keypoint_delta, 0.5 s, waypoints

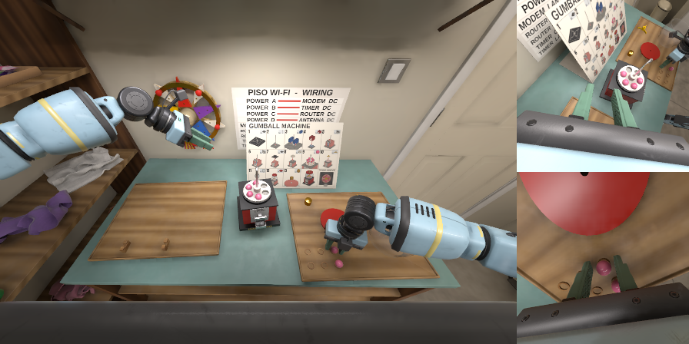R 264 606 245, -3 100 -5, 94 1 -33, 35. L -165 323 469, 67 70 24, 34 0 -94, 30. Base. Head 0 44. Camera 628, 0 70 72, 100 0 0

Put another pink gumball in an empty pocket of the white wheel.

R501500500516501494483501505 L500500500 B500500500
